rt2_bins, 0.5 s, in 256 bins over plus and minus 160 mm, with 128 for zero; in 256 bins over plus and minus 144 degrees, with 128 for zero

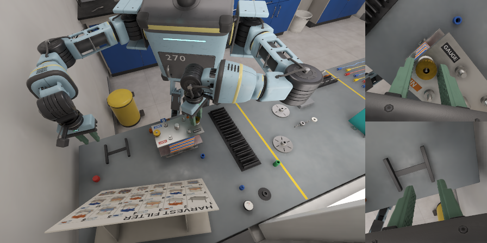R 537 -311 159, 0 0 -100, 43 -90 0, 33. L 377 85 164, 4 9 -100, 91 -42 0, 35. Base. Camera 783 121 726, -56 -13 -82, -18 98 -4

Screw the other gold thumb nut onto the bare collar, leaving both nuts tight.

0 128 128 128 128 128 128 179 129 130 130 124 130 128 173 128 128 128
